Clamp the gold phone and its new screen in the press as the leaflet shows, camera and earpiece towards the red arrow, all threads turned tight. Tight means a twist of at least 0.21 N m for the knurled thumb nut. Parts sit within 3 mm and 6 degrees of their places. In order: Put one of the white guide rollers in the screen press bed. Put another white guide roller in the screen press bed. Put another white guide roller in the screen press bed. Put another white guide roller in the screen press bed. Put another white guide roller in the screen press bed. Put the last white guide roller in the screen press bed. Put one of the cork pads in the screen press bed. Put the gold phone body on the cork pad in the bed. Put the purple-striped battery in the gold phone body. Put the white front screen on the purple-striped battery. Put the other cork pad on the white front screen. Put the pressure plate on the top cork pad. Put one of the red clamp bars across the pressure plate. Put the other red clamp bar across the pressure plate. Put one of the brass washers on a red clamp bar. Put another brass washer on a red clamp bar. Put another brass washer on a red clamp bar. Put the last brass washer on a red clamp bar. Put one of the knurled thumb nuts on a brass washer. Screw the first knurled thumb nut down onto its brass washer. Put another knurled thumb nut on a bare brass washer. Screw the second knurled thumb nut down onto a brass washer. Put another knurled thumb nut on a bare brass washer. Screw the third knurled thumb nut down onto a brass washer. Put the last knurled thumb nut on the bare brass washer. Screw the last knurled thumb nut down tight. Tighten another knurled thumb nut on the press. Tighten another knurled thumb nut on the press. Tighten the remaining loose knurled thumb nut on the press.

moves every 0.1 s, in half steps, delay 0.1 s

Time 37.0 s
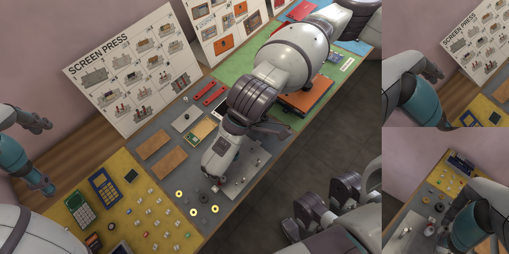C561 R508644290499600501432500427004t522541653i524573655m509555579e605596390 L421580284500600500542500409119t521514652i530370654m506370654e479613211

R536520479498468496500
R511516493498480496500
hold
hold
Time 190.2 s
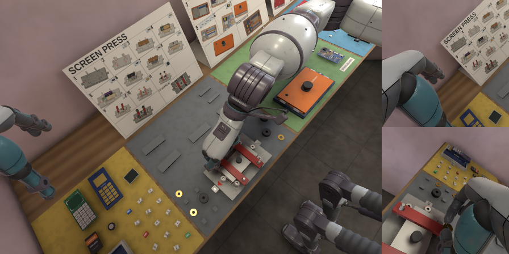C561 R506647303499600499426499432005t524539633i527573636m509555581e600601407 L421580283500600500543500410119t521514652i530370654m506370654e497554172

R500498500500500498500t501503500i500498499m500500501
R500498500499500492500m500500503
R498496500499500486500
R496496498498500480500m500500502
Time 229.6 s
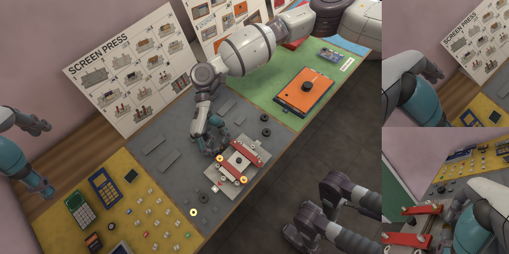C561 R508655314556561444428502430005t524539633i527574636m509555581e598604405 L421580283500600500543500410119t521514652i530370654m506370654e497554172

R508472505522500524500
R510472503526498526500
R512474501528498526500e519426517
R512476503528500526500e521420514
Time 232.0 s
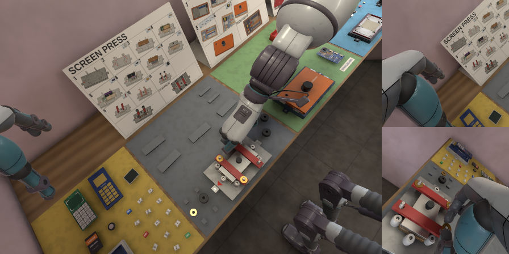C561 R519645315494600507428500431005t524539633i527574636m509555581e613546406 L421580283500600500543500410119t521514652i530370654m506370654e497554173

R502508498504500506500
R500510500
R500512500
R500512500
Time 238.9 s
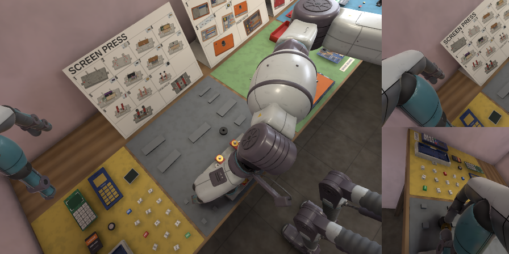C561 R503649277500600500404500473005t524539634i527574635m509555583e580600389 L421580283500600500543500410119t521514652i530370654m506370654e497554172

R604466568500464496500m500501498e597482587
R602474566500464496500t500504498e601486580
R597484562500464498500e602492572
R574502550500466498500e585504553
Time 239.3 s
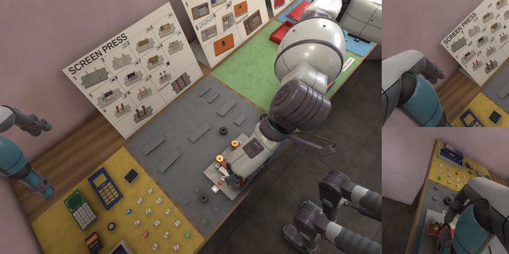C561 R524642291499600500414499449005t525540634i527574635m509555582e600597407 L421580283500600500543501410119t521514652i530370654m506370654e497554172

R545522531500470498500e552516528
R519528513500480496500e525516514
hold
R500504500
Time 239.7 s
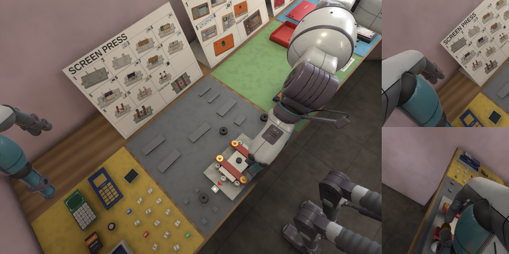C561 R535645298499600500426499433005t525540634i527574635m509556581e613599415 L421580283500600500543500410119t521514652i530370654m506370654e497554172

hold
hold
R500500502500500496500
R496502504499500492500
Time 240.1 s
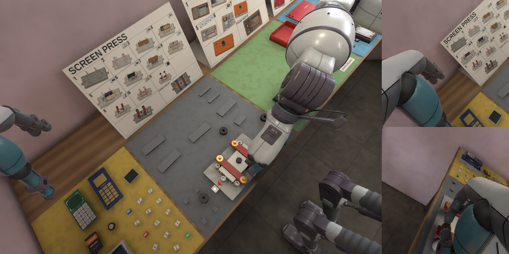C561 R535645298500600500427500432005t525540634i527574635m509556581e612599415 L421580283500600500543500410119t521514652i530370654m506370654e497554172

R496504502499500492500
R498508502
R500512502
R500512502
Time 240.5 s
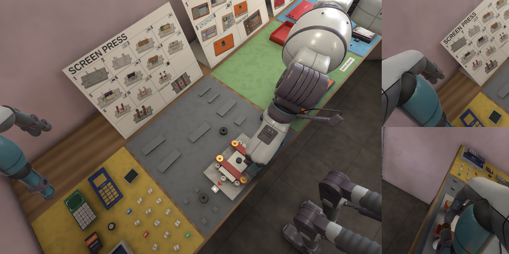C561 R535646299505600500427503432005t525540634i527574635m509556581e612599415 L421580283500600500543500410119t521514652i530370654m506370654e497554172

R500512500
R500500500
R500494500
hold
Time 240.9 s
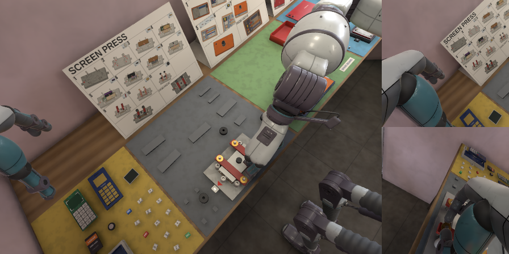C561 R535647299504600500427503432005t525540634i527574635m509556581e612600415 L421580283500600500543500410119t521514652i530370654m506370654e497554172

hold
hold
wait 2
R500500500504500500500
R500502500508500501500
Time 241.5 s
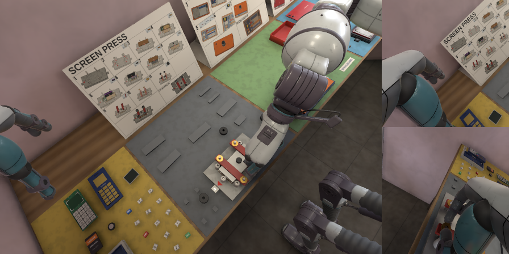C561 R535647299505600500427503432005t525540634i527574635m509556581e612600414 L421580283500600500543500410119t521514652i530370654m506370654e497554172

R500504498512500503500
R500500500500500500500
hold
hold
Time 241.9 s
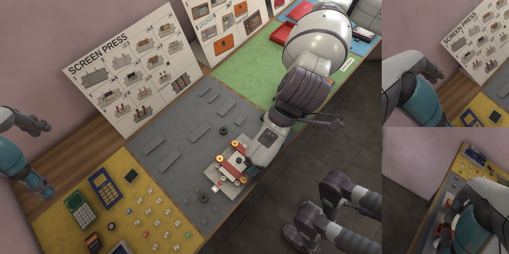C561 R535647299504600503426505432005t524540633i527574635m509556581e610598414 L421580283500600500543500410119t521514652i530370654m506370654e497554172

hold
hold
hold
hold
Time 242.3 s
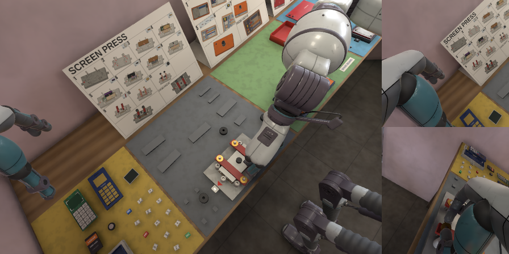C561 R535647299504600502427505432005t524540633i527574635m509556581e611599414 L421580283500600500543500410119t521514652i530370654m506370654e497554173

R500500500500500498500
R498500500500500496500
R498500500499500492500
R498498500499500492500
R498498500499500486500
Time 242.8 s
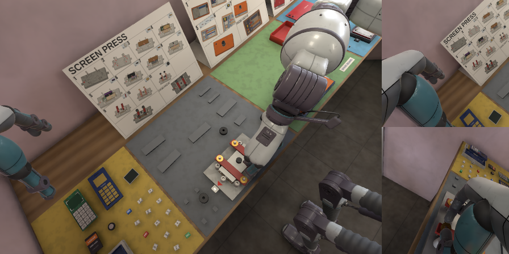C561 R535647299508600502427507432005t524540633i527574635m509556581e609598413 L421580283500600500543500410119t521514652i530370654m506370654e497554172

R496500500498500478500
R494504500498500478500
R494506500499500482500
R500498500500500504500
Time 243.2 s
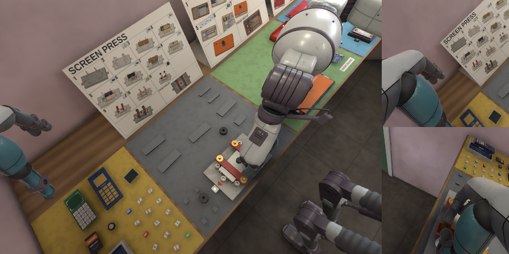C561 R535647299520598501428515432005t524540633i527574635m509556581e606598411 L421580283500600500543500410119t521514652i530370654m506370654e497554172

hold
hold
hold
hold
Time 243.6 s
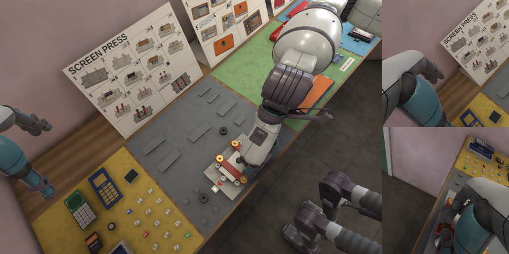C561 R535647299518598501428514432005t524539634i527573634m509556581e607598412 L421580283500600500543500410119t521514652i530370654m506370654e497554173

hold
hold
R498500500
hold
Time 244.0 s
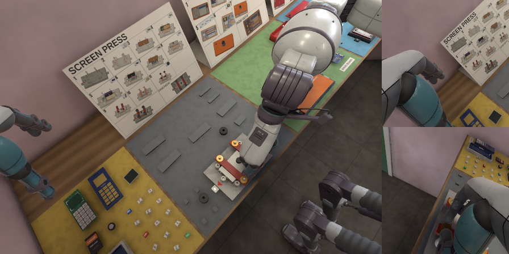C561 R535647299518598501428514432005t524539634i527573634m509556581e607598412 L421580283500600500543500410119t521514652i530370654m506370654e497554172

hold
hold
R500502498
hold
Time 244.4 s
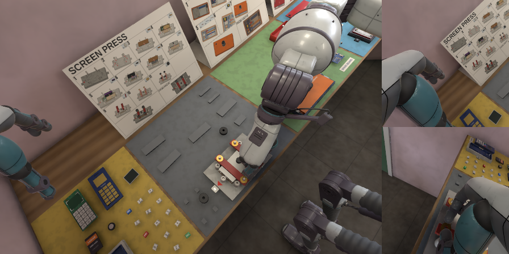C561 R535647299518598501428514432005t524539634i527573634m509556581e607598412 L421580283500600500543500410119t521514652i530370654m506370654e497554172

hold
R500506500
R500508500
R500510500
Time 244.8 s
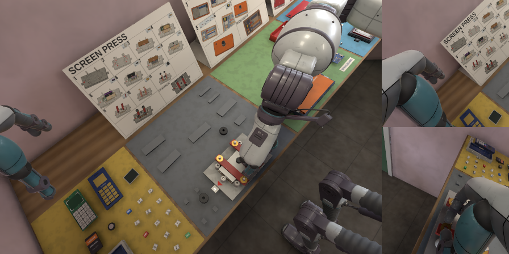C561 R535648299518598501428514432005t524539634i527573634m509556581e606598412 L421580283500600500543500410119t521514652i530370654m506370654e497554172

R500510500
R500512500
R500508500
R500504500
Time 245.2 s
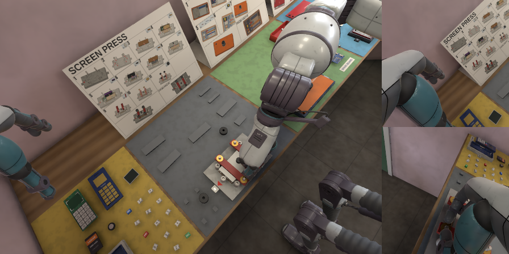C561 R535650299518598501428514432005t524539634i527573634m509556581e607599412 L421580283500600500543500410119t521514652i530370654m506370654e497554172

hold
hold
Rt501502499i500499500
Rt500499500i500499500
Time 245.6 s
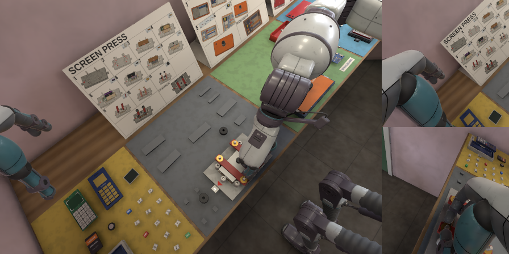C561 R535650299518598501428514432005t524539634i527573634m509556581e607600412 L421580283500600500543500410119t521514652i530370654m506370654e497554172

Ri500501500
Rt500499500
Rt500499500i500502500
Rt500497500i499505500m500499503
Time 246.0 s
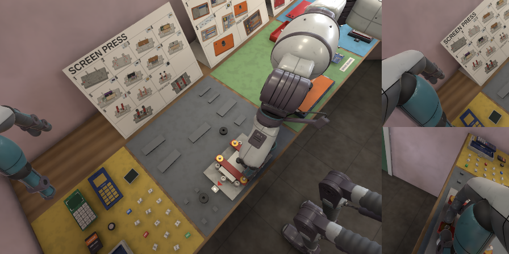C561 R535650299518598501428514432006t524538634i527574635m509556581e607600412 L421580283500600500543500410119t521514652i530370654m506370654e497554172

Rt500497500i499506501m500499506
Rm500500507
Rm500500507
Ri500501500m500500505
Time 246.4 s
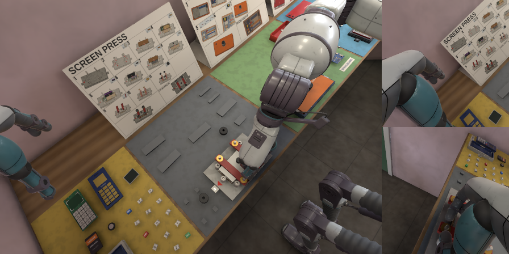C561 R535650299518598501428514432012t524536634i526580635m509555588e607600412 L421580283500600500543500410119t521514652i530370654m506370654e497554172

R500488500
R500466500m500500502
R500448500
R500444500e498462502
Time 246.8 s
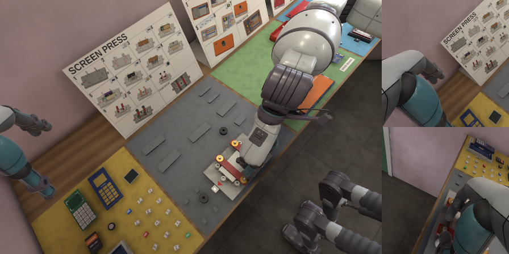C561 R535644299518598501428514432012t524535634i526580635m509554593e606597412 L421580283500600500543500410119t521514652i530370654m506370654e497554172

R500458500
R500480500
hold
hold
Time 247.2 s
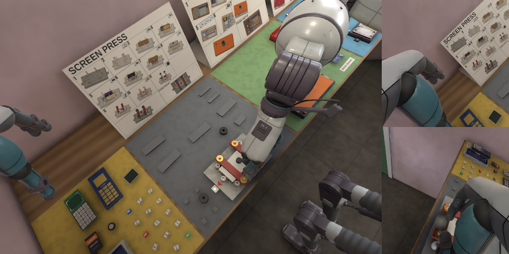C561 R535639299518598501428514432012t524535634i526580635m509554593e606593412 L421580283500600500543500410119t521514652i530370654m506370654e497554173

Ri500501500
Rt500497505i498506507
Rt500484515i496520516
Rt500468519i496537517
Rt501459512i498536509
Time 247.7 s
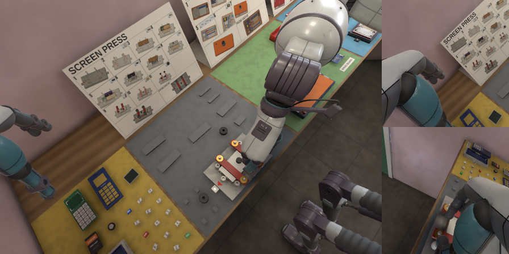C561 R535639299518598501428514432030t524525645i523596649m509554593e606593412 L421580283500600500543500410119t521514652i530370654m506370654e497554173

Rt499468503i500526500
Rt497483498
hold
hold
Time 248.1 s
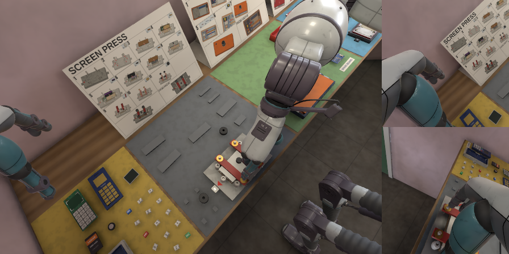C561 R535639299518598501428514432084t522488652i522629653m509554593e606593412 L421580283500600500543500410119t521514652i530370654m506370654e497554173

hold
hold
hold
R485494491498488504500t500510502i499489502
R473490484497478508500t500513502i499486502
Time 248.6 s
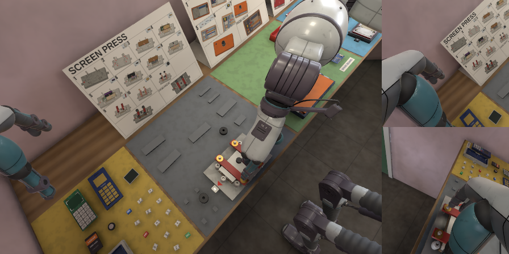C561 R535639299518598501428514432085t521487652i522629652m509554593e606593412 L421580283500600500543500410119t521514652i530370654m506370654e497554173

R462496477498478506500t500515501i500485501
R458502477498484504500t500512500i500488500
R458506475498488504500t500511500i500489500
R460508475498490504500t500510500i500490500e468506476
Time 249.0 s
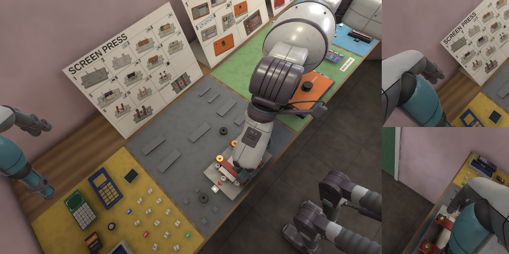C561 R526638294513599502439510422057t521505653i521610654m509554593e600595407 L421580283500600500543500410119t521514652i530370654m506370654e497554173

R460510475498490504500t500511500i500490500
R458508475498488504500t500511500i500489500
R458510475498488506500t500510500i501489500
R458510475498486506500t500509500i501489500
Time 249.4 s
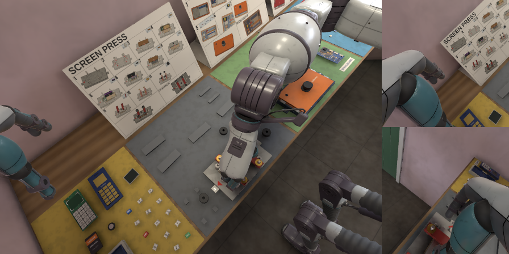C561 R518640289511599502445507417037t521518653i521596654m509554593e592597402 L421580283500600500543500410119t521514652i530370654m506370654e497554173

R458510477498486506500t500509500i500496500
R458510477498486504500t500502500i500496500
R460510475498488504500t500503500e469508468
R458510475498490504500t500499500i500499500e472504470
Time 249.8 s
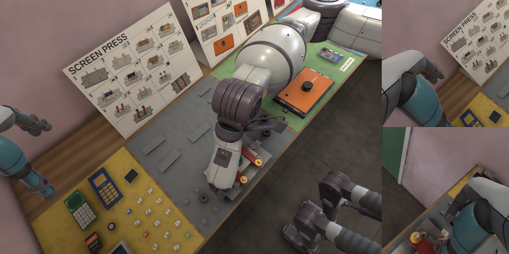C561 R508642283507600501455505411025t521526653i522588654m509554593e584601393 L421580283500600500543500410119t521514652i530370654m506370654e497554173

R458510477498490506500t500505499i500497499m500500498
R460512475498490504500t500502500i500499500m499500500
R460514477498488504500t500502500m499500500e471494468
R460516477498486506500t500504500i500497500m500500497e474478472
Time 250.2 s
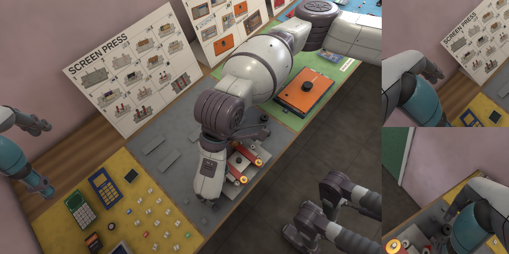C561 R500644278505600501461503408022t521529653i522587654m508554592e579603388 L421580283500600500543500410119t521514652i530370654m506370654e497554173

R464520481499482508500t500499500i500501500m501500501e478492474
R473522484499480508500t500499500
R483516491498486506500m500500502
hold
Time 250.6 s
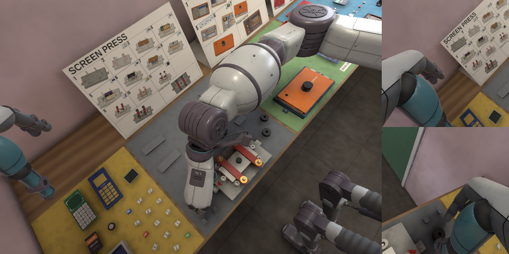C561 R493648275500600500473500404022t521529653i522587654m509554593e574602382 L421580283500600500543500410119t521514652i530370654m506370654e497554172

hold
hold
R502514500
R502530498502500500500
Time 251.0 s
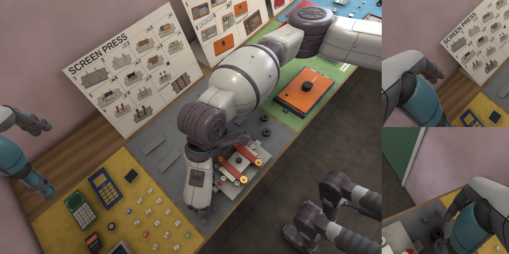C561 R493649275499600500474500404022t521528653i522588654m509554593e574603382 L421580283500600500543500410119t521514652i530370654m506370654e497554173

R500538498
R500532500
R500520500
hold
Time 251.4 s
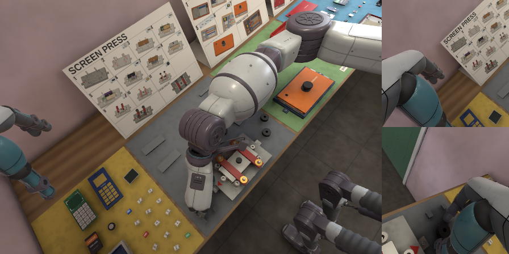C561 R493656275500600501474501404022t521528653i522588654m509554593e574607381 L421580283500600500543500410119t521514652i530370654m506370654e497554172

R500500500
Rt500502500
Rt500505500i500497500
Rt500508500i500493500
Rt500504500i501490501
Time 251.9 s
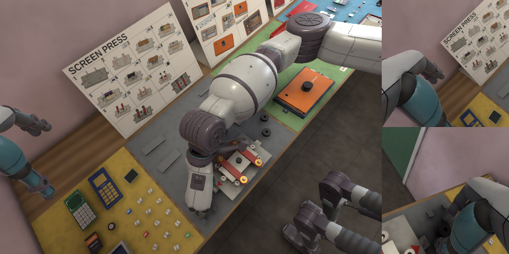C561 R493656275500600501474501404017t521533653i523585654m509554593e574607381 L421580283500600500543500410119t521514652i530370654m506370654e497554172

Rt500504500i501495500
Rt500499500i500501500
Rt500504499i500498499m500500499
Rt501508498i501494498m500499496
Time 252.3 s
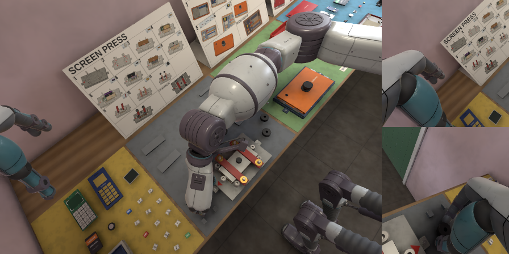C561 R493656275499600501474501404014t521534653i523582655m509554593e574607381 L421580283500600500543500410119t521514652i530370654m506370654e497554172

Rt501509498i501492498
Rm500500496
Rt501508498i501492498m500500496
Rm500500496
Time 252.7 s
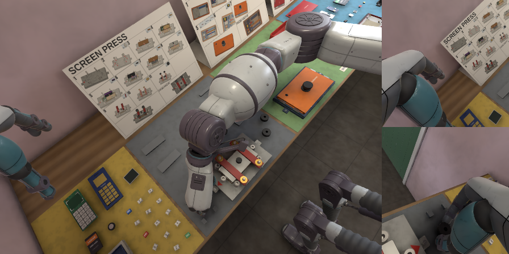C561 R493656275500600501474501404012t522536653i523581654m509554588e574607381 L421580283500600500543500410119t521514652i530370654m506370654e497554172

Rm500500496
R500496500
R500480500m500500496
R502464504e500476506
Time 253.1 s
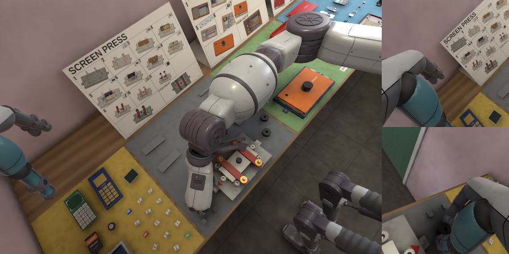C561 R493655275500600501474501404011t522536653i523581654m509554583e574607381 L421580283500600500543500410119t521514652i530370654m506370654e497554172

R512454523500498500500m500501497e510460521
R524452546500494500500e525442540
R536452575e545452559
R544452593498496498500m500501498e560468569
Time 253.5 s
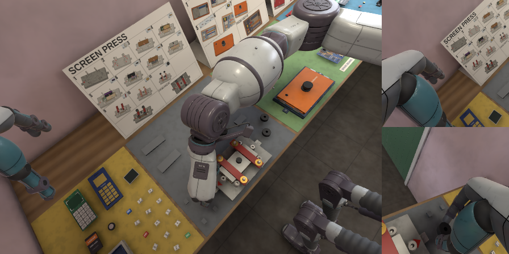C561 R496646281499600501476501403012t522536653i523581654m509555580e577599386 L421580283500600500543500410119t521514652i530370654m506370654e497554172

R548460597498496498500e566486569
R543468589498494498500e561494557
R529488562500494498500
R517508535
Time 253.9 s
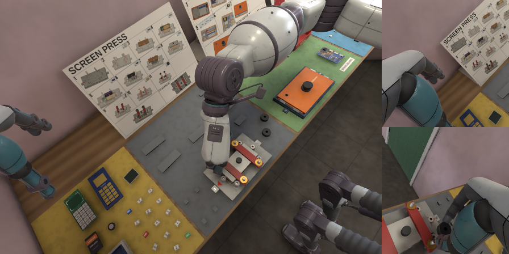C561 R505638300499600500479499402012t522536653i523581654m509556578e590595399 L421580283500600500543500410119t521514652i530370654m506370654e497554172

R507512513
R500506506500498498500
R500500500
hold
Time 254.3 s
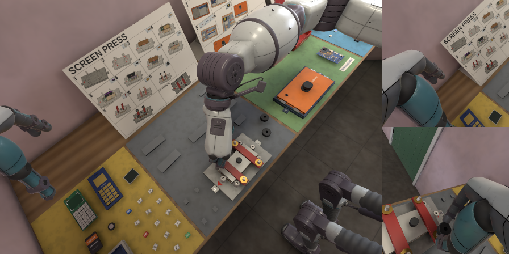C561 R506640303500600500481499402012t522536653i523581654m509556578e593597402 L421580283500600500543500410119t521514652i530370654m506370654e497554172

hold
hold
R500502500502500500500
R500508502
R500510502504500498500
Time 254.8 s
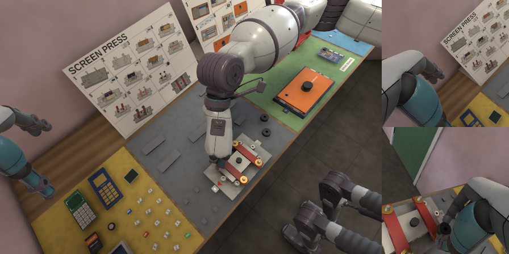C561 R507640303500600500481500402012t522536653i523581654m509556578e593597402 L421580283500600500543500410119t521514652i530370654m506370654e497554172

R500512502
R498510500
R500512500
R500508500
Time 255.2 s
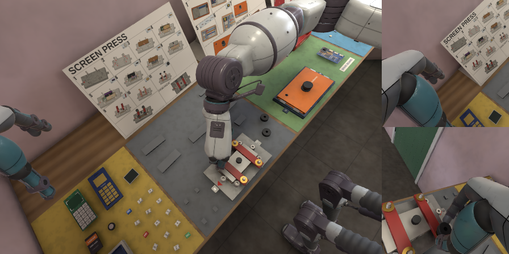C561 R507643303501600502481502402012t522536653i523581654m509556578e592597401 L421580283500600500543500410119t521514652i530370654m506370654e497554172

hold
R500500500
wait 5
Rt500505499i500495499
Rt500501500i500499500
Rt500499500i500501500
hold
Rt500499500i500501500
Rt500499500i500501500
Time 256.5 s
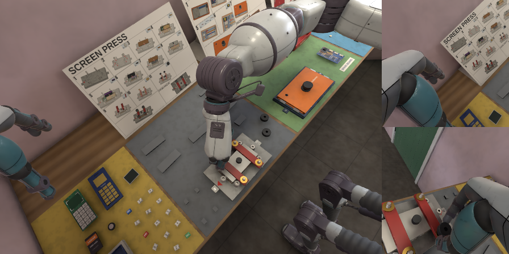C561 R507643303501600502481502402015t521534653i523583654m509556578e592597401 L421580283500600500543500410119t521514652i530370654m506370654e497554172

Rt500496500i499503500
Rt500497500
Rt500497500i500502500m500499504
Rt500498500i500501500m500499507
R495500508i500501500m500501508
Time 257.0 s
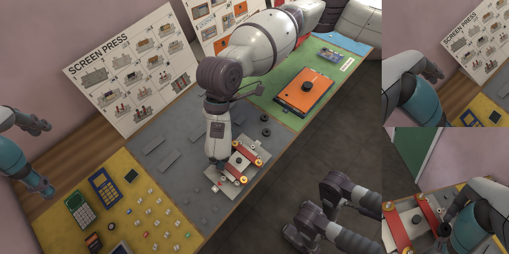C561 R507643303501600502481502402019t521531653i523585654m509555580e592598401 L421580283500600500543500410119t521514652i530370654m506370654e497554172

R480500530498500502500i500501500m500500508
R471500544t500499500i500501500m500500503
R479502544m500500503
R495502539m500500502
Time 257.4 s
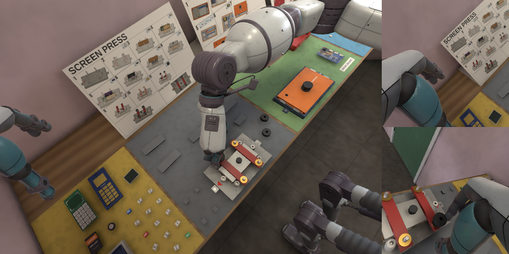C561 R502643310500600501481501402023t521530653i522590655m509555589e593599402 L421580283500600500543500410119t521514652i530370654m506370654e497554172

R516502531i500495500e526498520
R534500521m500500502e532494526
R549500506m500499502
R555502488i500497499
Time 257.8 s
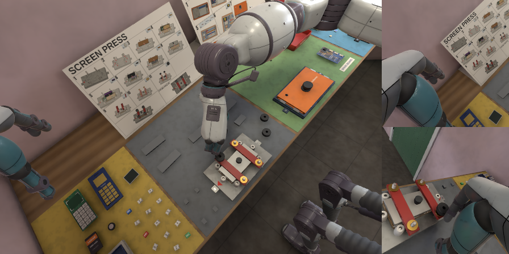C561 R506643315499600501479501402020t521529653i523584655m509555591e597599405 L421580283500600500543500410119t521514652i530370654m506370654e497554172

R546502472
R525502462500498500500i499505500
R501502464i499505501
R484502471e477492484
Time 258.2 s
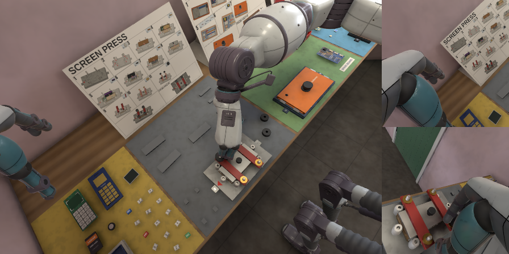C561 R513643310499600501480501402020t521529653i523584654m509554592e601600408 L421580283500600500543500410119t521514652i530370654m506370654e498554172

R467500483
R456498496i499505501
R445500512i498503500
R452504526i498497499
